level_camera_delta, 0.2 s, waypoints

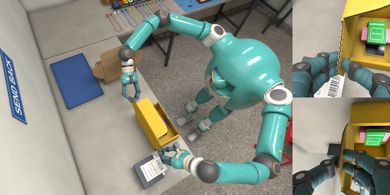R -36 778 411, 16 69 -70, 91 17 37, 0, tips 0 -7 145, 12 9 146, -12 8 146. L 116 776 148, -52 74 42, 76 18 62, 0, tips 0 7 145, 12 -7 146, -12 -7 146. Base. Camera 956, 4 88 48, 100 -5 0

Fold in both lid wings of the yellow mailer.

R508499504501517499501t500518490i500486494m500483492 L507499504501483498500t500482490i500516492m500515492 B500500500
